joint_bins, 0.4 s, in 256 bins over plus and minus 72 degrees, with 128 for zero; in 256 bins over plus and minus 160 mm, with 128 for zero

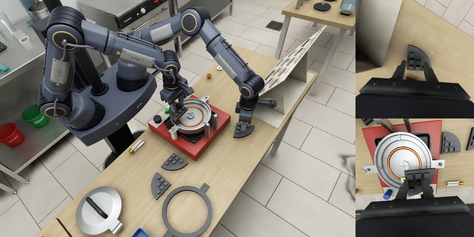R joints -51 50 -9 90 -9 54 52, 387 115 1000, 0 1 -100, -1 -100 -1, 35. L joints 9 61 4 60 -27 59 27, 619 275 884, 0 0 -100, 35 -93 0, 46. Torso joints 580. Base. Camera 848 -299 1692, -47 41 -78, 76 64 -12

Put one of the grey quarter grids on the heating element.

127 131 128 127 128 126 130 0 128 128 128 128 128 128 128 107 128 128 128 128
